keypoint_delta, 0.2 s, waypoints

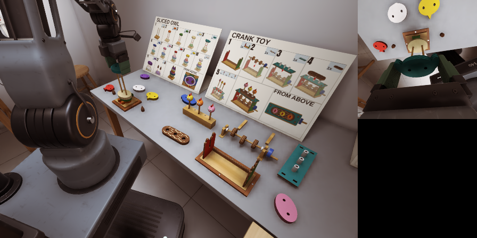R -248 302 657, 0 100 0, 74 0 -67, 86. Base. Camera 1227, -1 67 75, 100 2 0

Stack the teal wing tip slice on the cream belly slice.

R496511496504500499496500503 B500500500
